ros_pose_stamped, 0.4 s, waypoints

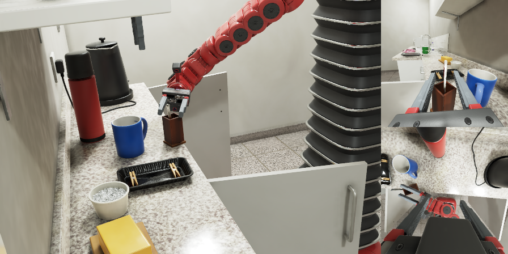R 686 70 258, 0 0 -100, 0 -100 0, 80. L 651 274 99, 36 93 -3, 92 -35 16, 46. Camera 844 1270 472, -22 -90 -38, -96 27 -8
right_pose: {position: {x: 0.6856, y: 0.0700, z: 0.2577}, orientation: {x: 1.000, y: 0.000, z: -0.001, w: 0.001}}
right_gripper: {position: 0.0800}
left_pose: {position: {x: 0.6514, y: 0.2741, z: 0.0989}, orientation: {x: -0.558, y: -0.453, z: -0.603, w: 0.345}}
left_gripper: {position: 0.0455}

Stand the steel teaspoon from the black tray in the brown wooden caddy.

right_pose: {position: {x: 0.6857, y: 0.0701, z: 0.2577}, orientation: {x: 1.000, y: 0.000, z: -0.002, w: 0.001}}
left_pose: {position: {x: 0.6339, y: 0.2284, z: 0.1171}, orientation: {x: -0.558, y: -0.453, z: -0.603, w: 0.346}}
left_gripper: {position: 0.0795}
